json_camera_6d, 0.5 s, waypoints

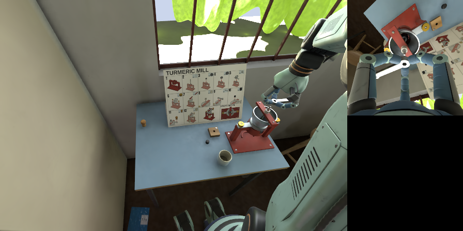R 385 -49 583, 0 59 81, -61 -64 47, 15, tips 0 -17 131, 13 7 132, -13 7 132. Base. Camera 676, 0 -64 -77
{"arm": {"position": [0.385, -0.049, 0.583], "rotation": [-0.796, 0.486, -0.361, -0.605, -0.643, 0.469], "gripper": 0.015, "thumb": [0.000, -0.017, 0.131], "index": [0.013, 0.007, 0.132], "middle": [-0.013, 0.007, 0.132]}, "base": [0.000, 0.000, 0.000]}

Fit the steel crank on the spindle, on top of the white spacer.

{"arm": {"position": [0.385, -0.047, 0.587], "rotation": [-0.791, 0.503, -0.349, -0.612, -0.637, 0.469], "gripper": 0.001, "thumb": [0.000, -0.009, 0.127], "index": [0.002, 0.000, 0.125], "middle": [-0.001, 0.001, 0.124]}, "base": [0.000, 0.000, 0.000]}
